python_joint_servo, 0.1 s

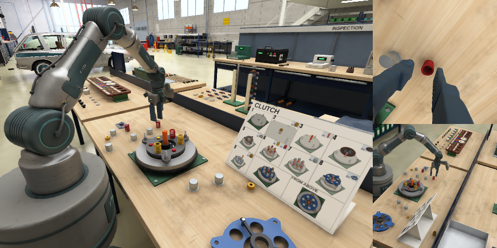R joints -48 42 91 0 48 96, 439 448 60, 0 0 -100, 75 66 0, 40. Torso joints 130. Base. Camera 273 -587 494, 28 86 -42, 95 -31 -1
arm.servo_j([-0.832, 0.727, 1.580, -0.001, 0.834, 1.682])
arm.gripper.move(0.040)
torso.move(0.130)
base.move(0.000, 0.000, 0.000)

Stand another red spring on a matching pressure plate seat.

arm.servo_j([-0.831, 0.763, 1.591, 0.000, 0.786, 1.681])
